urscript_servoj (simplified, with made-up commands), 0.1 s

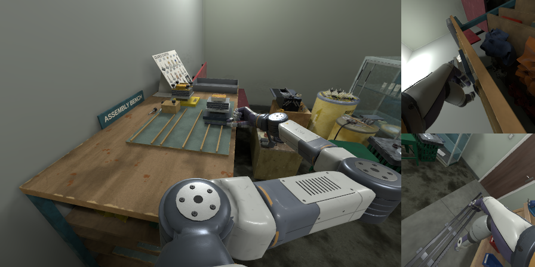R joints 96 15 -73 84 -121 94 -117, 625 1 110, 0 0 -100, 100 0 0, 96, tips 15 -12 123, 21 106 124, 4 106 125, -13 107 122, -28 104 102. L joints 85 5 95 88 -159 -29 -1, 276 754 34, -90 34 -28, -35 -94 -2, 9, tips 15 -29 124, 15 -64 125, 6 -43 74, -10 -41 66, -22 -39 60. Torso joints 508. Base. Head 83 31. Camera 61 90 392, 10 85 -52, 99 -12 0
right: servoj([1.6761, 0.2556, -1.2738, 1.4615, -2.1056, 1.6424, -2.0348])
right: rq_move(0)
right: set_thumb([0.015, -0.012, 0.123])
right: set_index([0.021, 0.106, 0.124])
right: set_middle([0.004, 0.106, 0.125])
right: set_ring([-0.013, 0.107, 0.122])
right: set_little([-0.028, 0.104, 0.102])
left: servoj([1.4872, 0.0796, 1.6566, 1.5324, -2.7757, -0.5106, -0.0252])
left: rq_move(231)
left: set_thumb([0.015, -0.029, 0.124])
left: set_index([0.015, -0.064, 0.125])
left: set_middle([0.006, -0.043, 0.074])
left: set_ring([-0.010, -0.041, 0.066])
left: set_little([-0.022, -0.039, 0.060])
set_torso([0.508])
set_base([0.000, 0.000, 0.0000])
set_head([1.4496, 0.5489])

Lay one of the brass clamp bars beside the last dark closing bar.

right: servoj([1.6691, 0.2584, -1.2773, 1.4703, -2.1106, 1.6392, -2.0285])
left: servoj([1.5130, 0.0747, 1.5760, 1.5522, -2.6169, -0.4922, -0.2240])
left: rq_move(253)
left: set_thumb([0.016, -0.031, 0.124])
left: set_index([0.016, -0.060, 0.124])
left: set_middle([0.006, -0.044, 0.074])
left: set_ring([-0.010, -0.040, 0.066])
left: set_little([-0.021, -0.039, 0.060])
set_torso([0.513])
